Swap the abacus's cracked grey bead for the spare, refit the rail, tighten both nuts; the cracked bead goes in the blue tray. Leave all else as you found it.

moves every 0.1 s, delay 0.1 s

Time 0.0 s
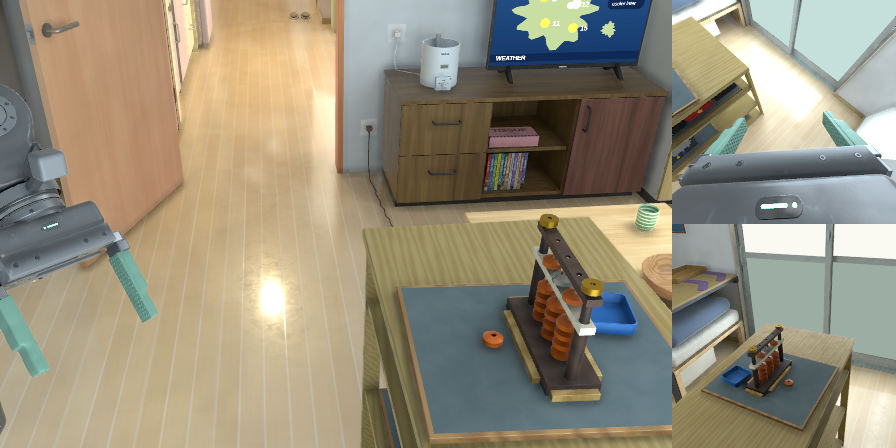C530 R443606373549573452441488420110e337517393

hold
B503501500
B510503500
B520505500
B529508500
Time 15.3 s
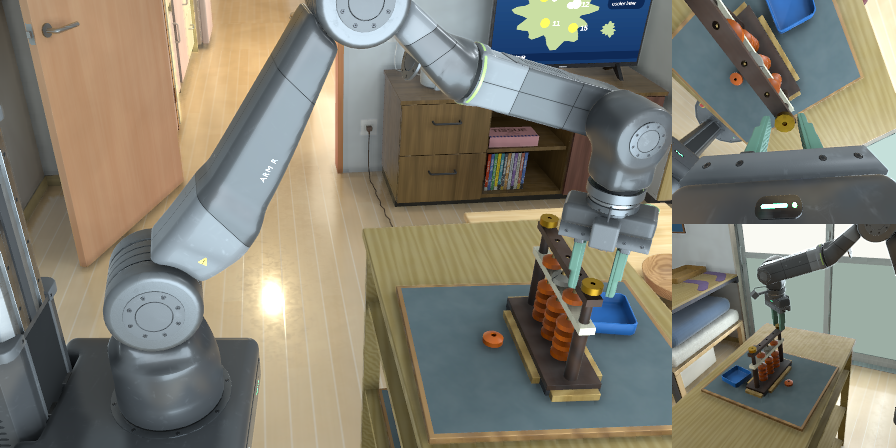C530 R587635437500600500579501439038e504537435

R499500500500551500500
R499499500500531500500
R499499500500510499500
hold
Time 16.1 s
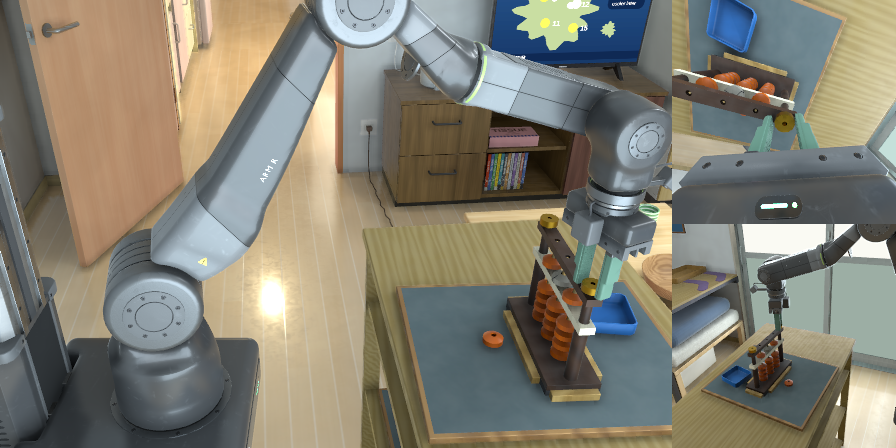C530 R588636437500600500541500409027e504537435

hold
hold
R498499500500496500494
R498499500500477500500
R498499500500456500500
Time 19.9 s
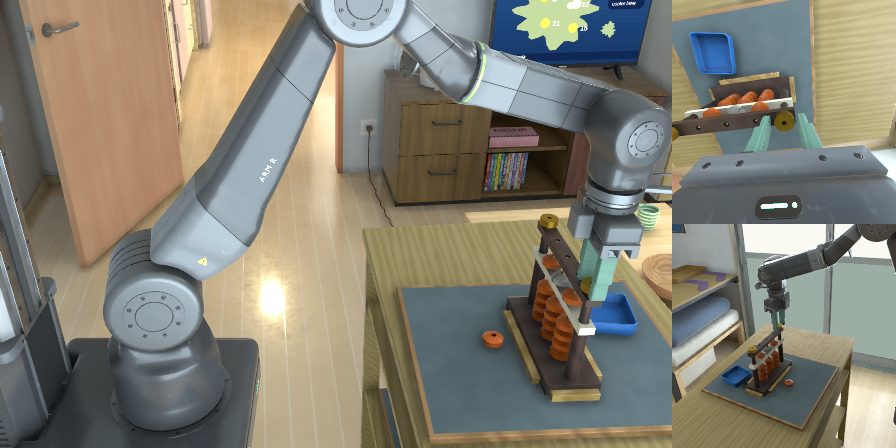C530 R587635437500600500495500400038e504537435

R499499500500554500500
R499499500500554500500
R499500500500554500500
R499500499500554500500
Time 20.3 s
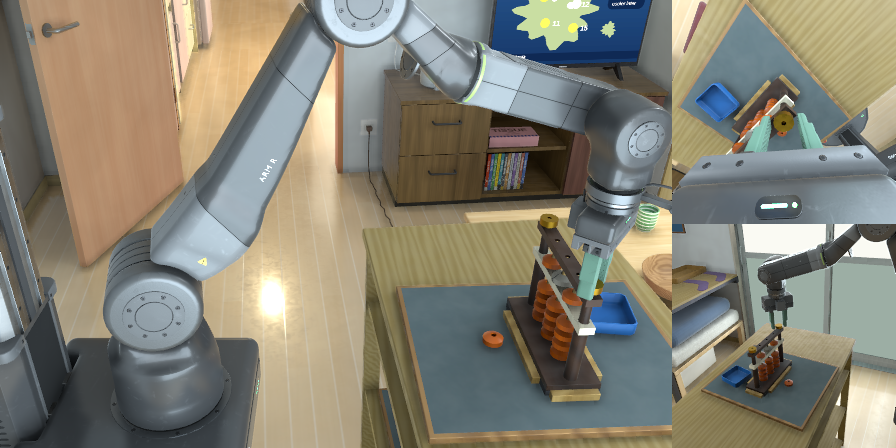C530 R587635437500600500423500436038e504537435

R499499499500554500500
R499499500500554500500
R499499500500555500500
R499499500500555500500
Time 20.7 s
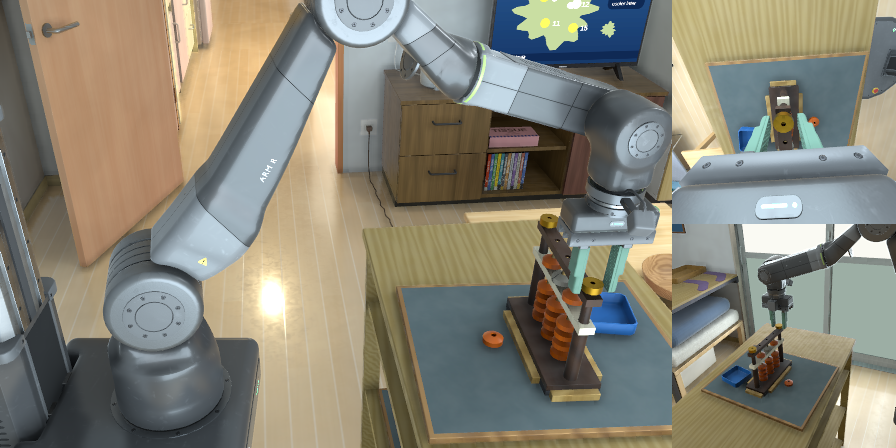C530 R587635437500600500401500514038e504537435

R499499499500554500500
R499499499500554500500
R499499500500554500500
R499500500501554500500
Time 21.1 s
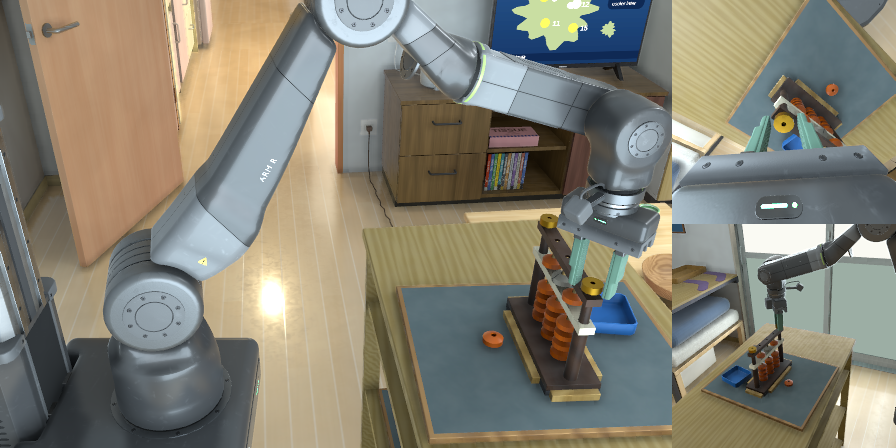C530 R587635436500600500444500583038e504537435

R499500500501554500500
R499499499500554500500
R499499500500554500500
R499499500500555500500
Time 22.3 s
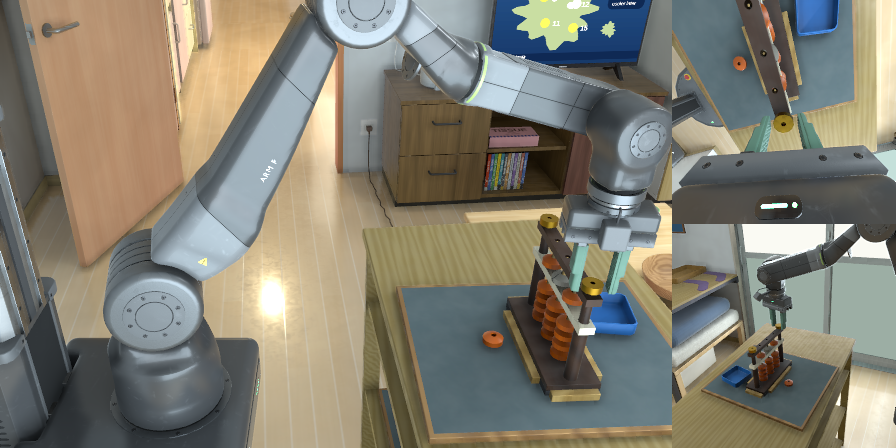C530 R588635436500600500594500466038e504537435

R499499500500555500500
R499499499500550500500
R499499499500531500500
hold
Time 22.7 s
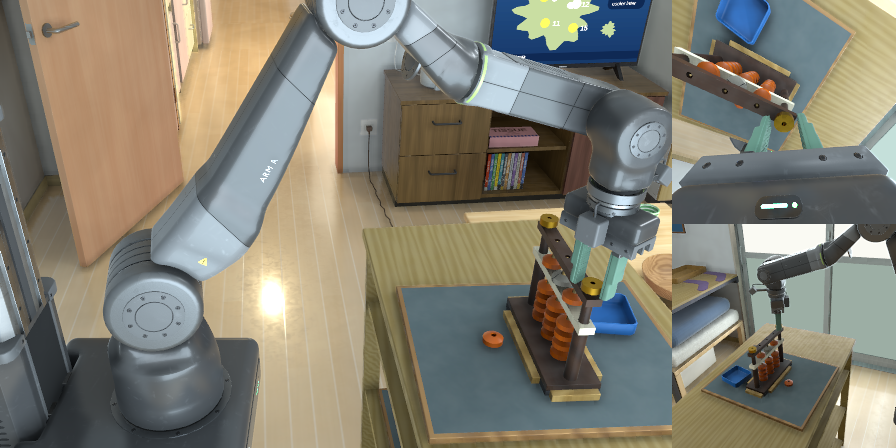C530 R588635436500600500545501411038e504537435

hold
R499500500500500499485
hold
hold
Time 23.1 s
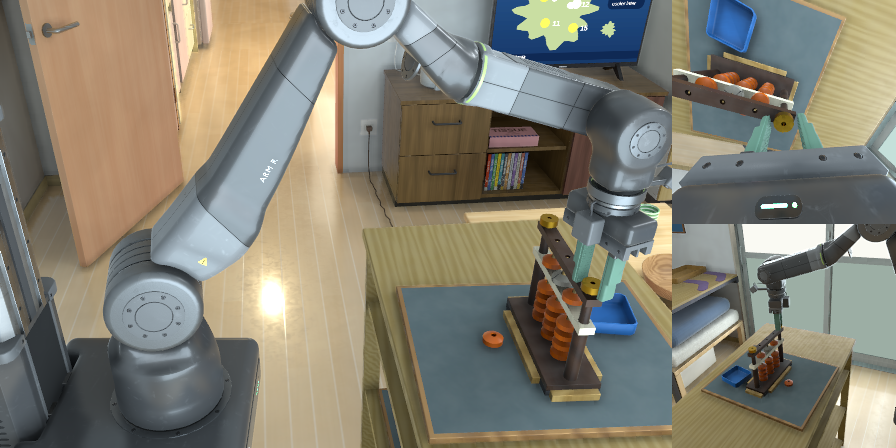C530 R588636436500600500541500409038e504537435

hold
hold
hold
R499499500500496500494
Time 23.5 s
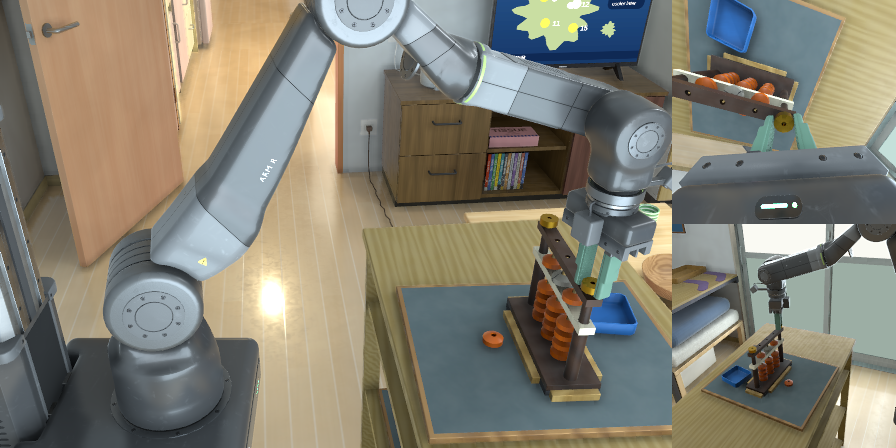C530 R588635437500600500541500409027e504537435

R499499500500476500500
R499499500500456500500
R499499500500448500500
R499499500500446500500
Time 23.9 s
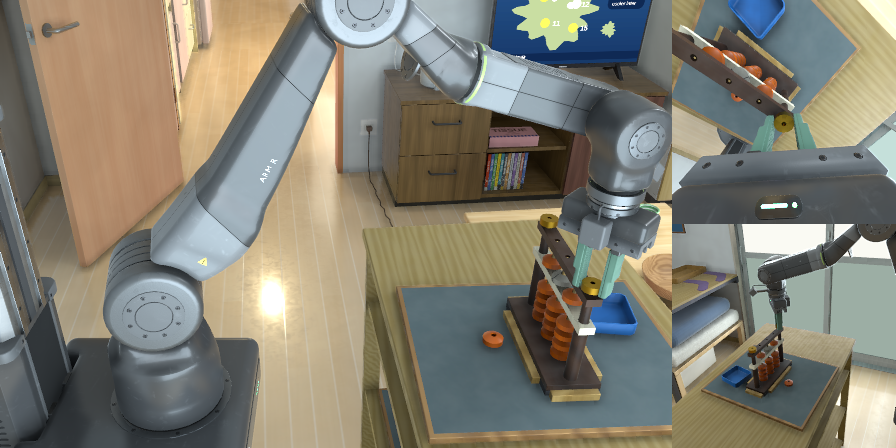C530 R588635436500600501583500444027e504537435

R499499500500446500500
R499499500500446499500
R499499500500445499500
R499499500500445499500
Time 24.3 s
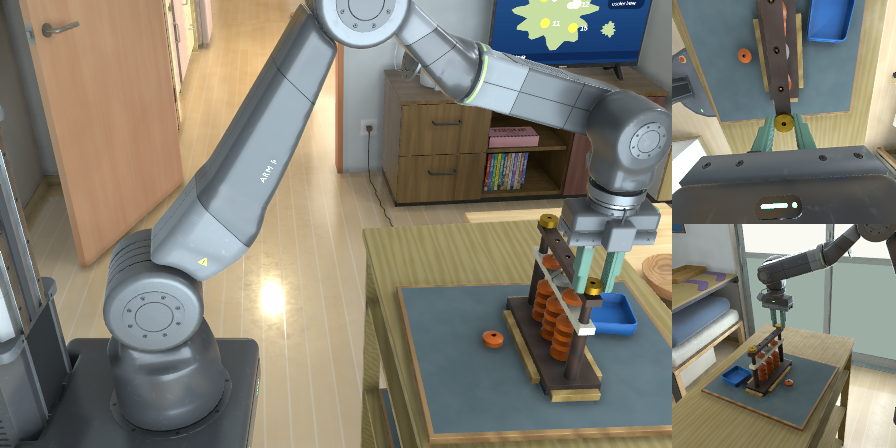C530 R588635436500600500597500525027e504537435

R499499500500446499500
R499499500500446499500
R499499500500446499500
R499499500501446499500
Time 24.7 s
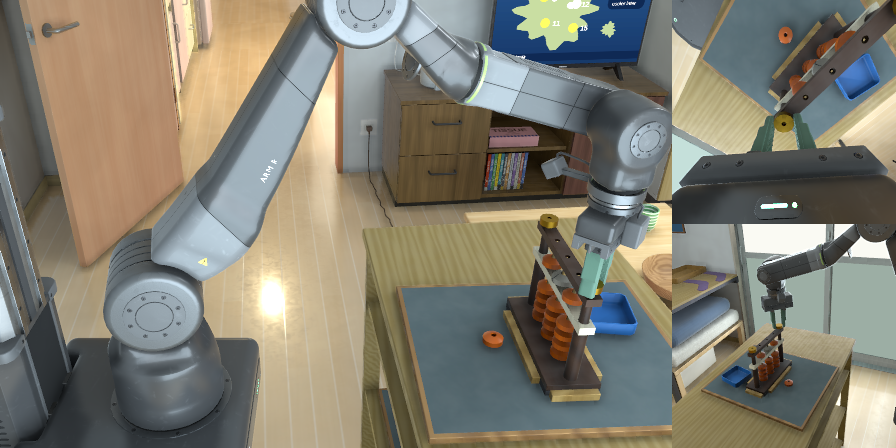C530 R588635436500600500547500588027e504537435

R499499500501446500500
R499499500501445499500
R499499500501445499500
R499499500501446500500
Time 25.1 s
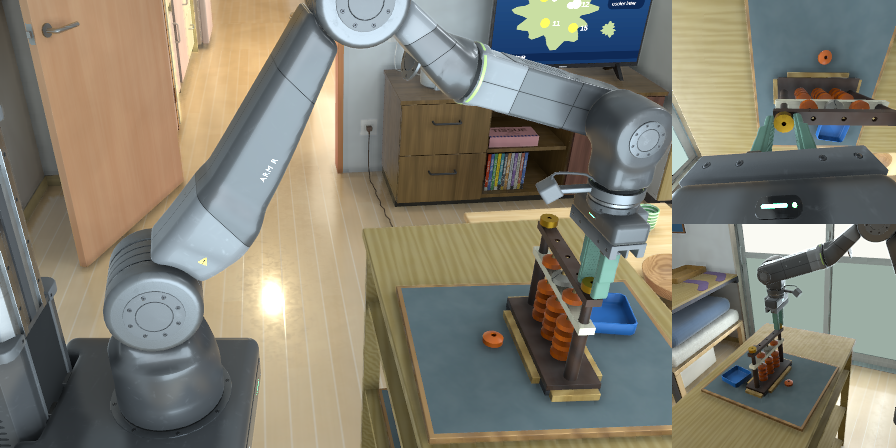C530 R588635437500600500465500594027e504537435

R499499499501446500500
R499499499501446500500
R499499499500446500500
R499499499500446500500
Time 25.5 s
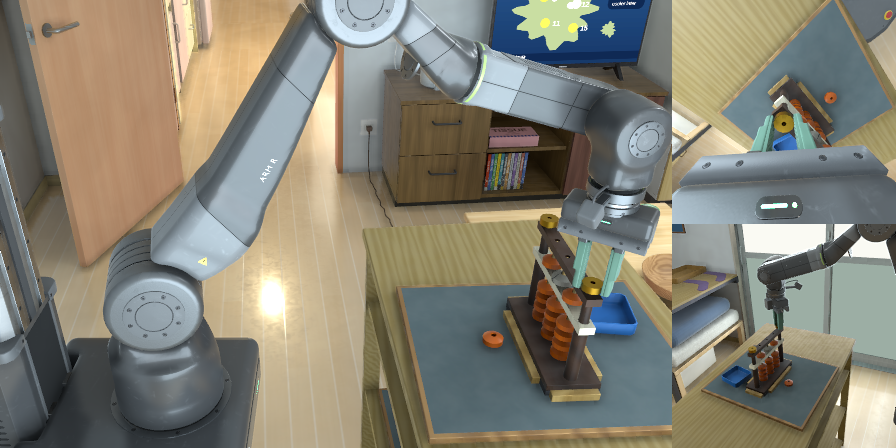C530 R588635437500600500407500537027e504537435

R499499499500445500500
R499499499500445500500
R499498499500446500500
R499498499500446500500
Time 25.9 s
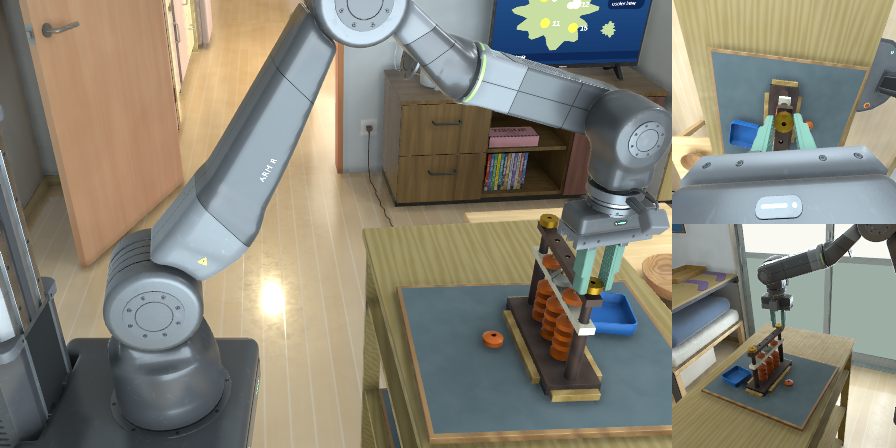C530 R588635437500600500410500456027e504537435

R499498499500446500500
R499497499500446500500
R499497499500445500500
R499496499500449500500
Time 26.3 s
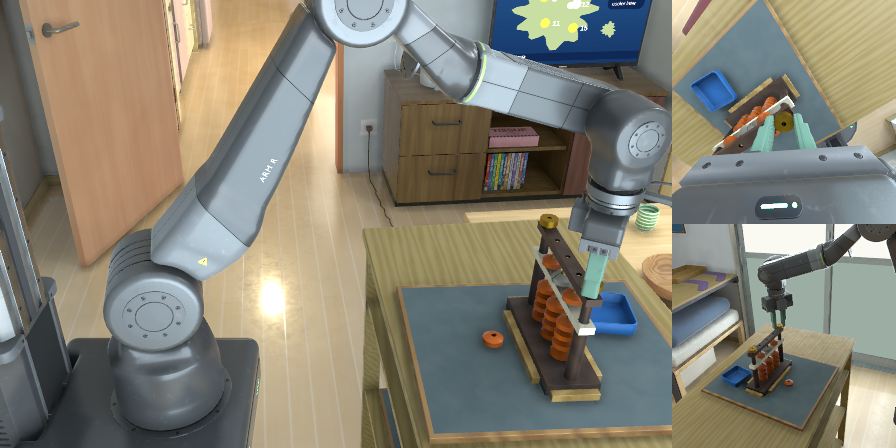C530 R588635437500600501473501404027e504536435

R499496499500469500500
hold
hold
hold
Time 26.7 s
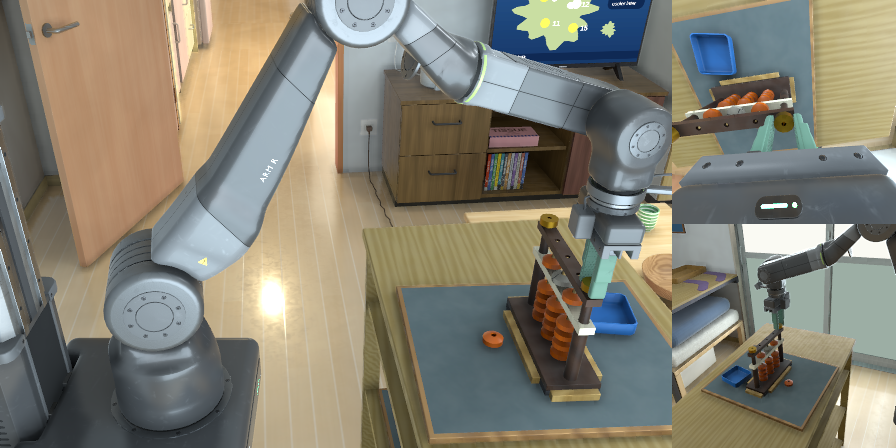C530 R588635437500600501500501400027e504536435

R499499499500500500500
hold
hold
hold
R499499499500500500511
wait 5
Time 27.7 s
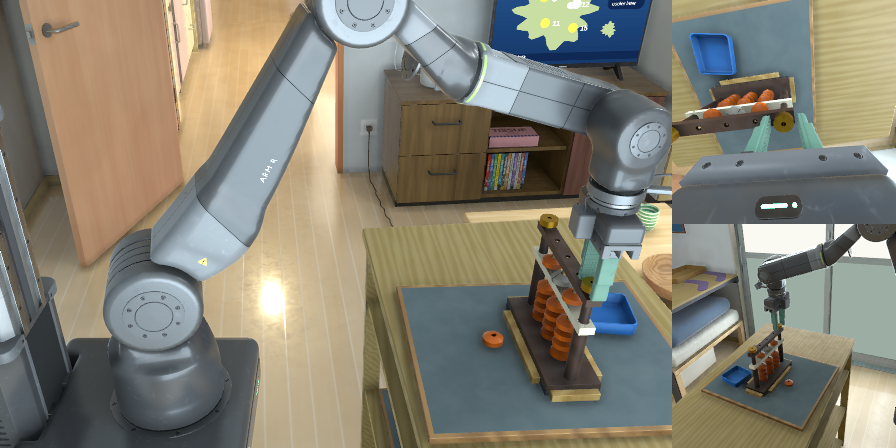C530 R588635436500600501500501400038e504537435

R499499500500508500500
R499498500499530500500
R499498500499547500500
R499498500500553500500
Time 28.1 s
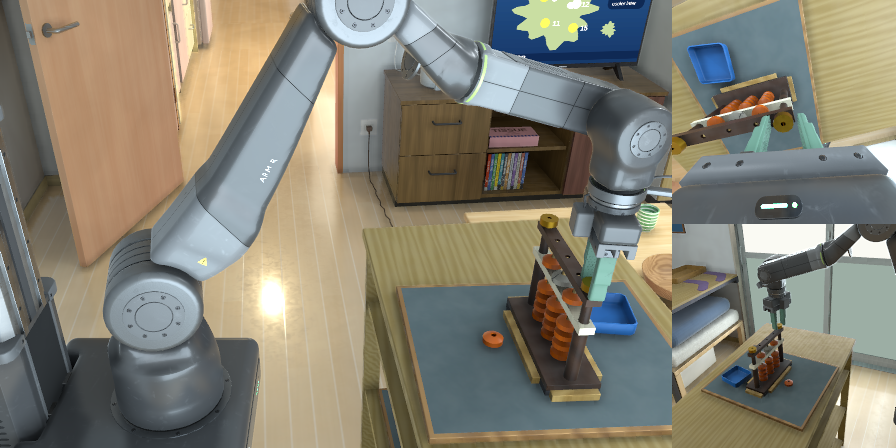C530 R588635436500600500469500405038e504537435

R499499500500554500500
R499499500500555500500
R499500500500555500500
R499500500500554500500
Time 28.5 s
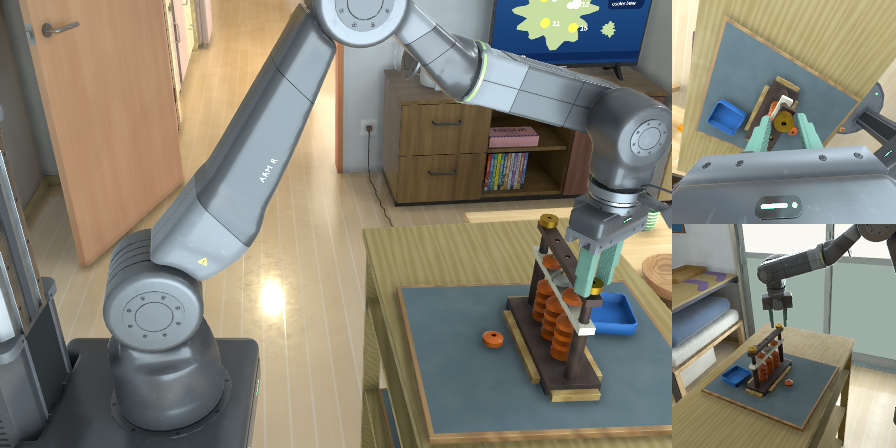C530 R588635436500600500409500459038e504537435

R499500500500554500500
R499499500500554500500
R499499499500554500500
R499499499500554500500
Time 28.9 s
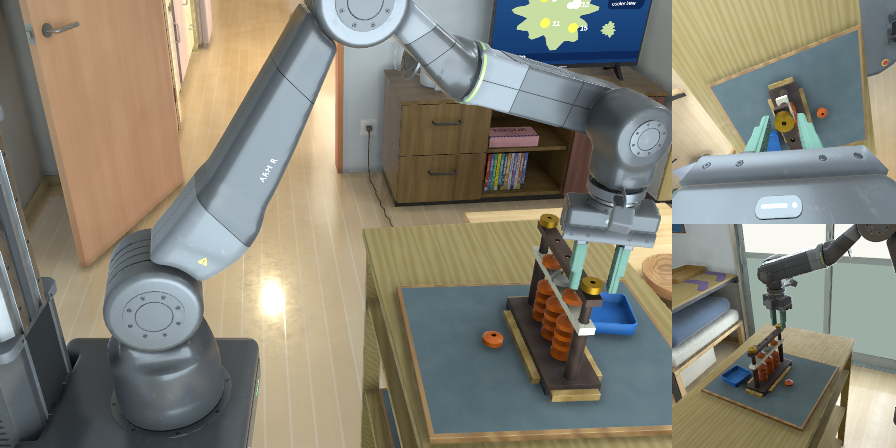C530 R588635437500600500408500540038e504537435

R499499500500554500500
R499499500500555500500
R499500500500555500500
R499500499500554500500
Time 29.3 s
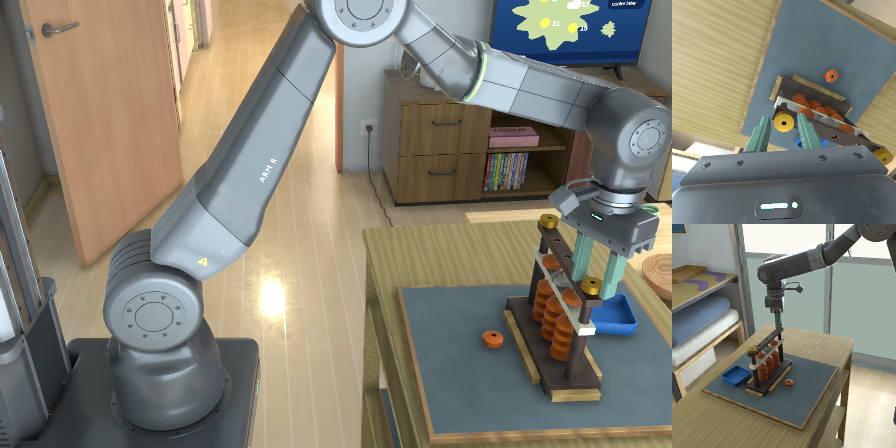C530 R588635437500600500469500595038e504537435

R498500499500554500500
R498499500500554500500
R499499500500554500500
R500499500500554500500
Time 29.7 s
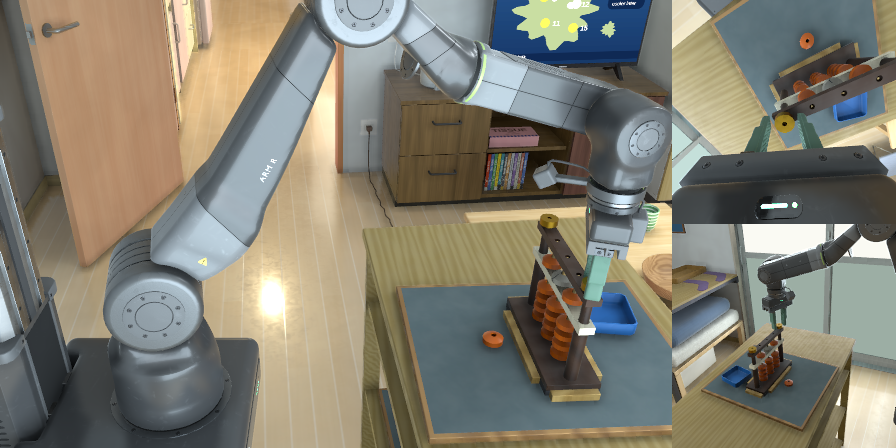C530 R587635437500600500549500587038e504537435

R499500499500554500500
R499500500500554500500
R499499500500555500500
R499499500500555499500
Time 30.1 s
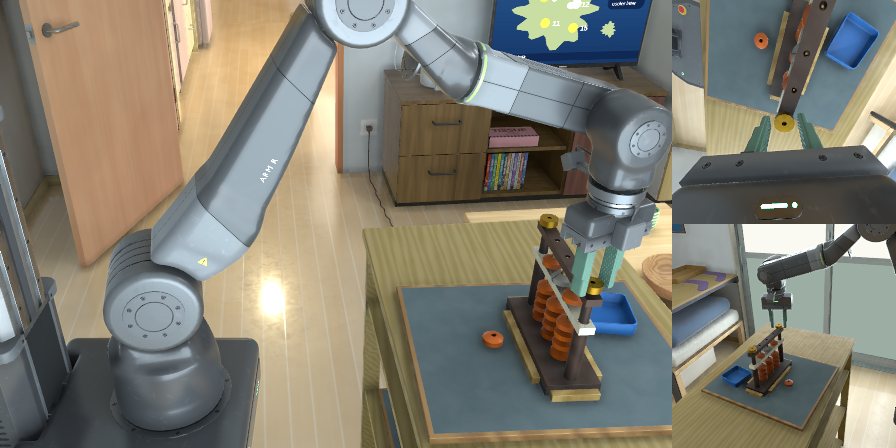C530 R588635437499600500598501522038e504537435

R499499499500554499500
R499499499500554500500
R499500500500554500500
R499500500500554500500
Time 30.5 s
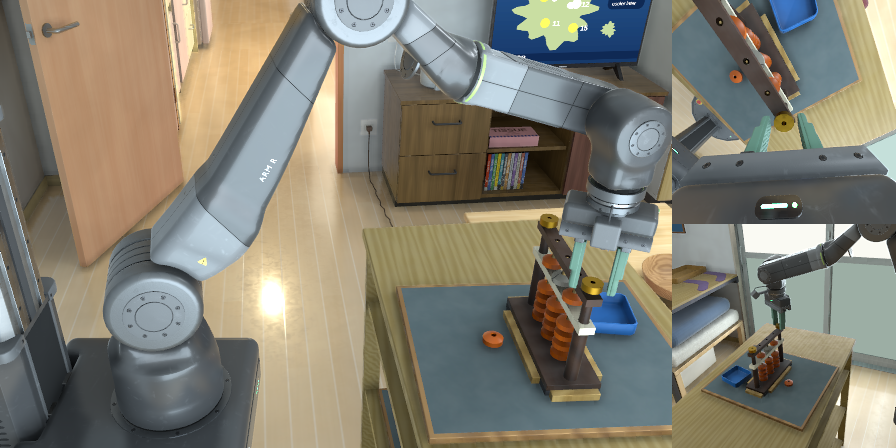C530 R588635436500600500582500442038e504537435

R499499500500546500500
R499499499500524500500
R499499500500507500500
hold
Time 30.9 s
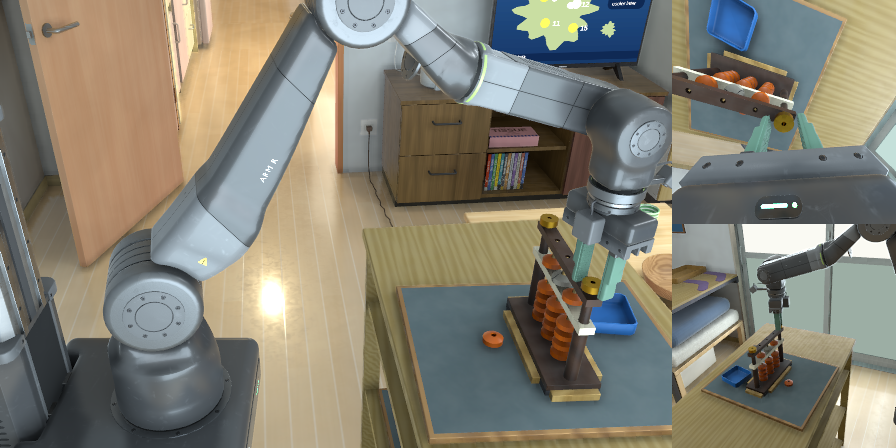C530 R588635436500600500541500409038e504537435

R499500500500499499485
hold
R499499499500500500500
hold
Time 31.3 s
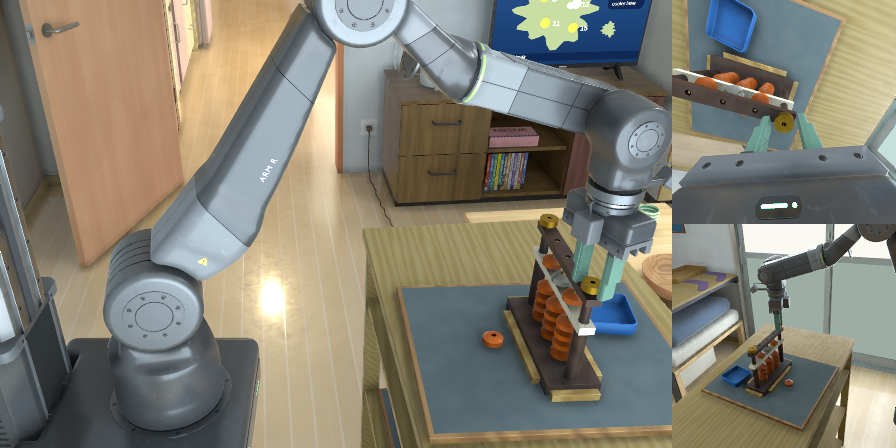C530 R588635437500600500541500409038e504537435

hold
hold
R499499500500491500500
R499499500500470500493
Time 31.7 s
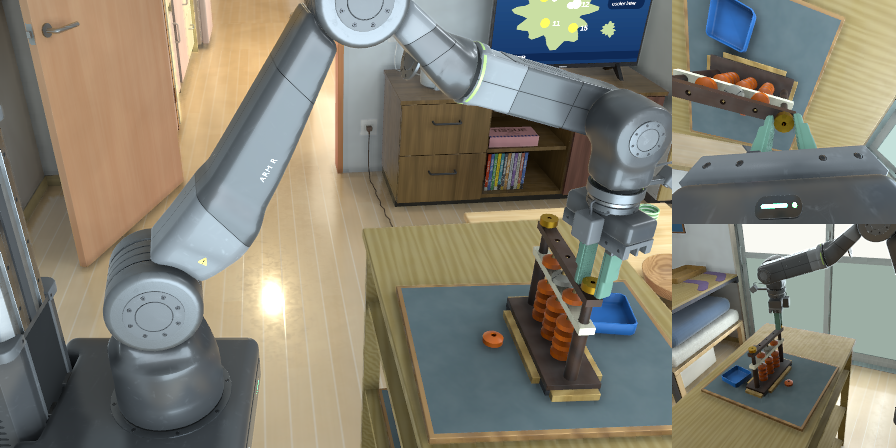C530 R588635437500600500543500410028e504537435

R499499500500453500504
R499499500500447500500
R499499499500445500500
R499499499500445500500
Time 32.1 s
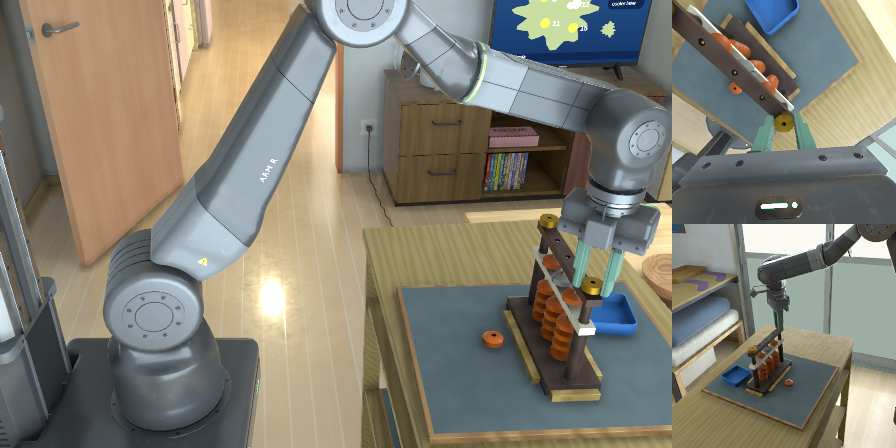C530 R588635436500600500591500459028e504537435

R499499499500446500500
R499499500500446500500
R499499500500446500500
R499499500500446500500
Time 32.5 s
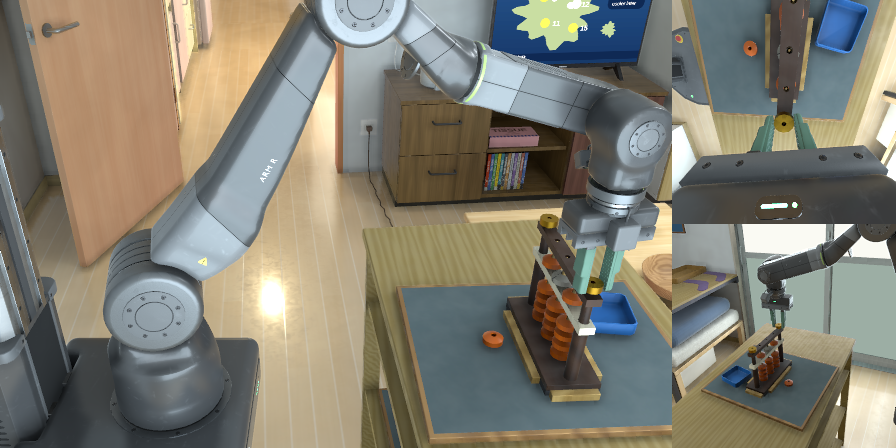C530 R588635436500600500592500540028e504537435

R499499500500446500500
R499499499500445500500
R499499499500445500500
R499499499500446500500
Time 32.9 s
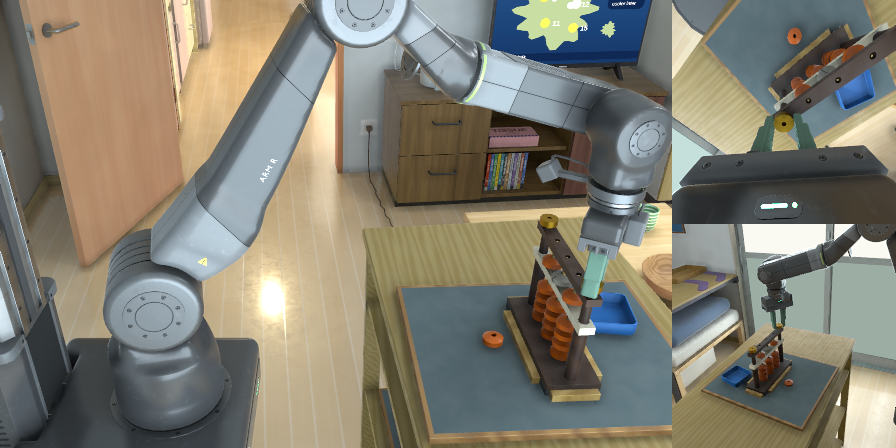C530 R588635437500600500531500595028e504537435

R499499500500446500500
R499499500500446500500
R499499500500446500500
R499499499500445500500
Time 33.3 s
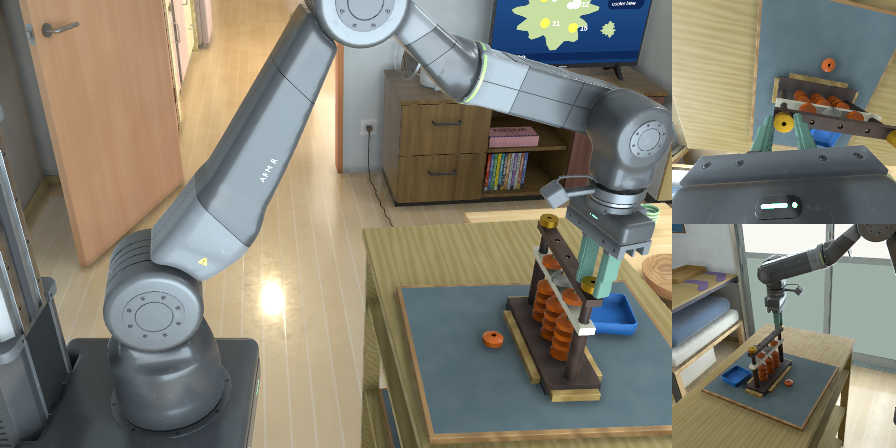C530 R588635437500600500451500587028e504537435

R499499499500445499500
R499499500500446499500
R499499500500446500500
R499499500500446500500
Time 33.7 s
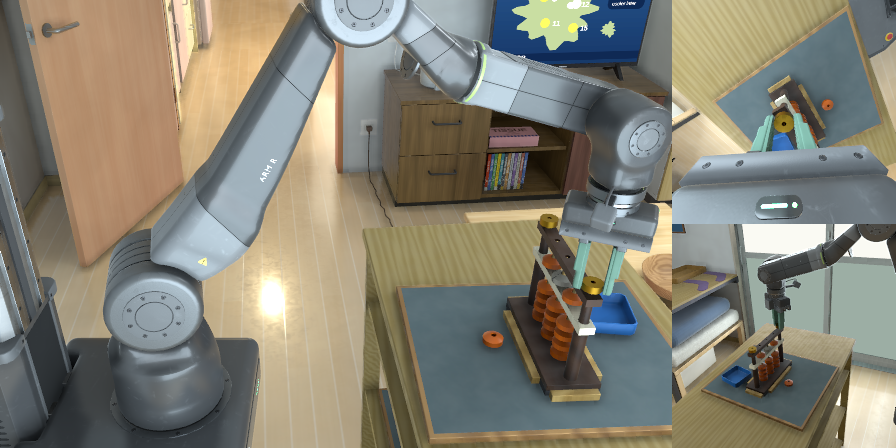C530 R588635437500600500402500521028e504537435

R499499499500446500500
R498499499500446500500
R499499500500446500500
R499498500500446500500
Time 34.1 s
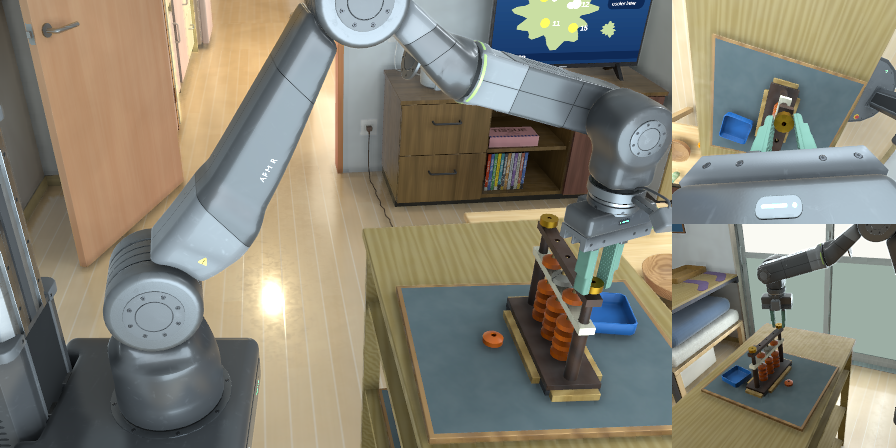C530 R587635436500600500419500442028e504537435

R499498500500445499500
R499498499501445499500
R499498499500455500500
R499498500500476500500
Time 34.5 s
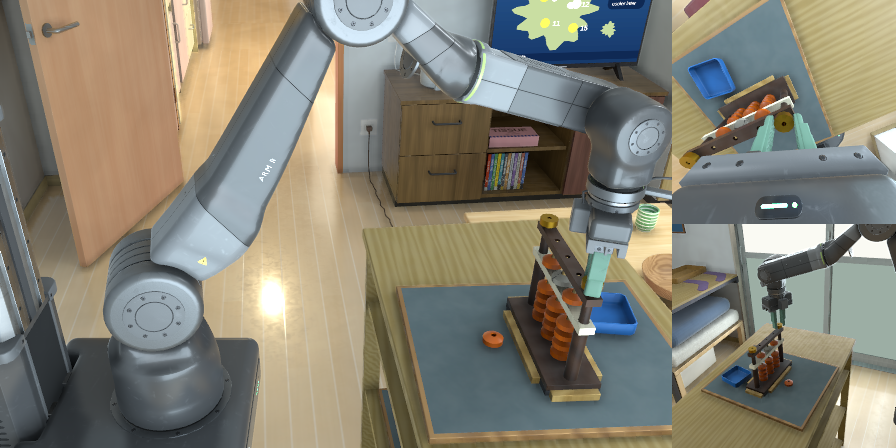C530 R587634436500600500487500401028e503536435

R499499500
hold
hold
R499492500500504500500
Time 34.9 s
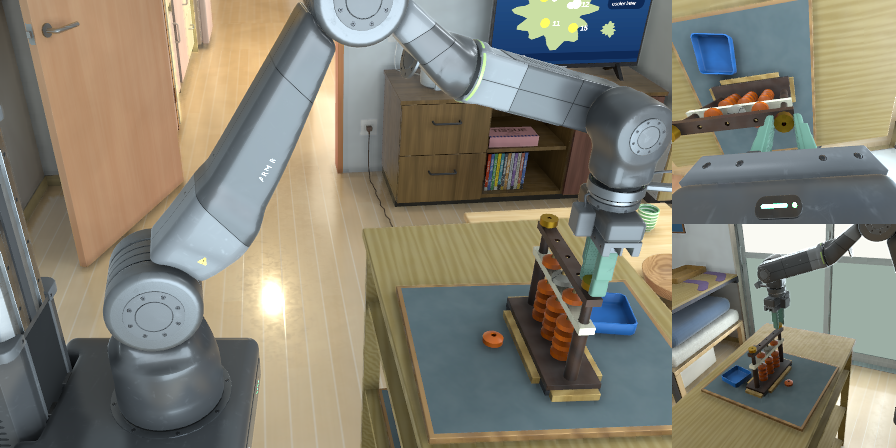C530 R588634436500600500500500400028e503536435

R498484500500510500500
R494483499500525500500
R490486499500539500500
R488491499500545500500
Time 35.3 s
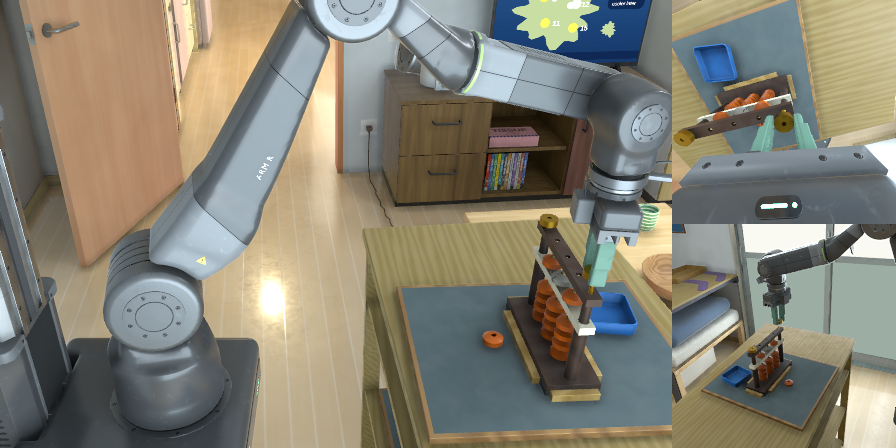C530 R586629436500600500472500404028e500534434

R488495499500547500500
R489497499500547500500
R489498499500547501500
R489498499500548500500
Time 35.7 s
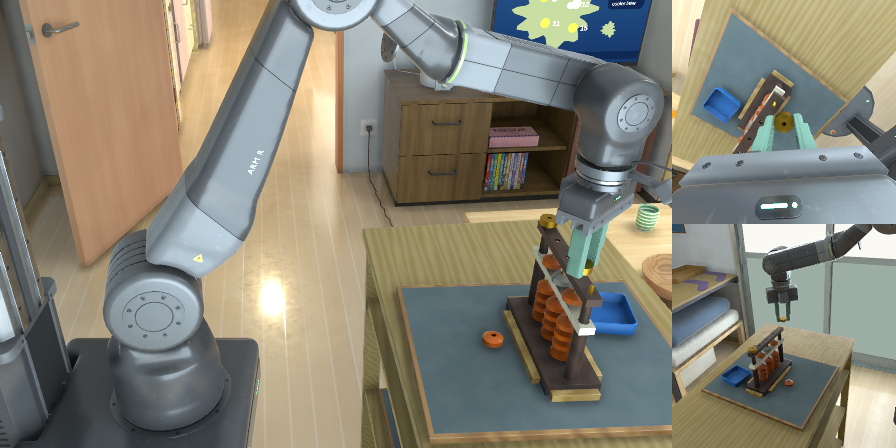C530 R581627436500600500416500446028e496531433

R488499499500548500500
R486499499500547500500
R485501499500547500500
R485504499500548500500
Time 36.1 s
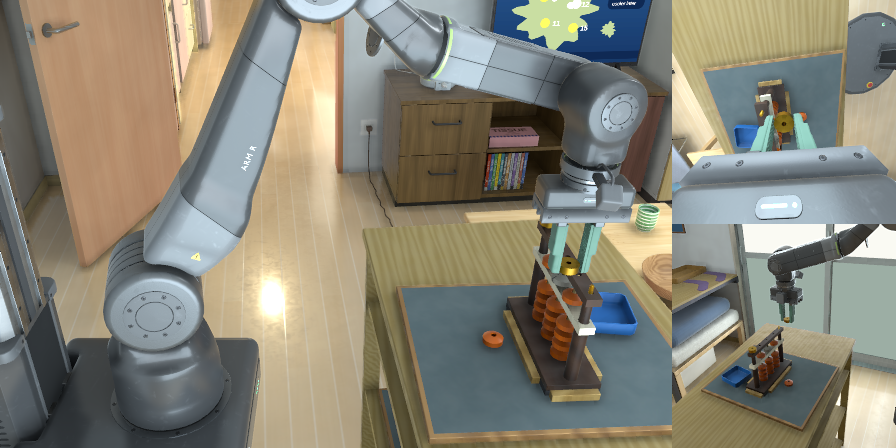C530 R576627436500600500401500517028e491529433

R487506499500548501500
R488509499500547501500
R489513499500546500500
R489519499500542500500
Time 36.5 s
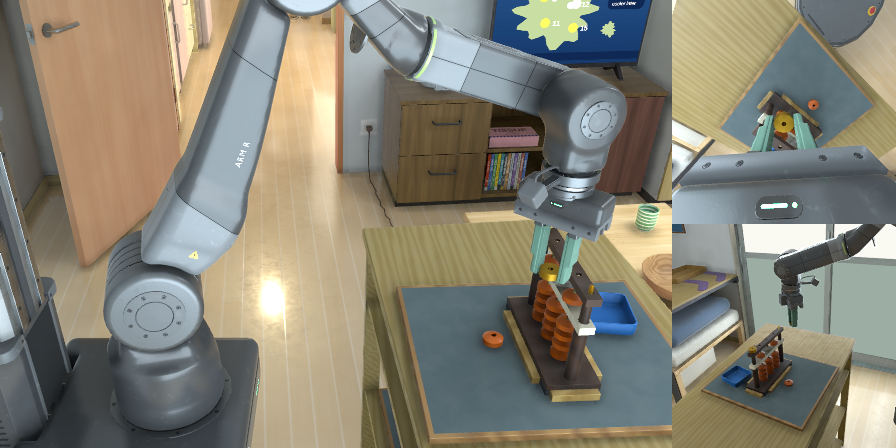C530 R571631436500600500438500578028e489528433

R489526499500535500500
R490536499500521500500
R491544499
R493549499
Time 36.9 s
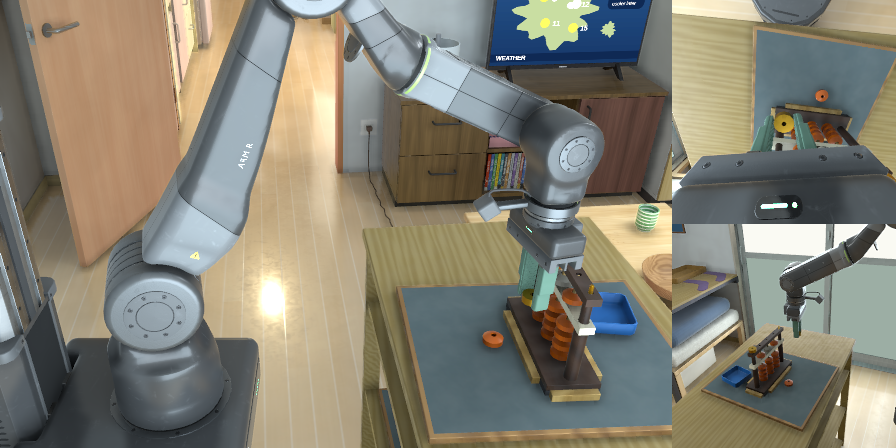C530 R567645435499600500476500597028e494531434

R495549500
R497548500
R499546500
R499537500
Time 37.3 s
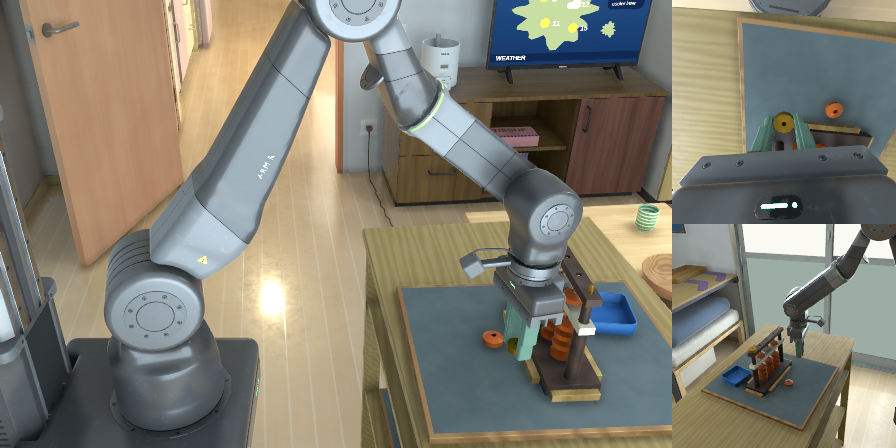C530 R565667435499600500476500597028e507539438

R499527500
R499518499
R499513499
hold
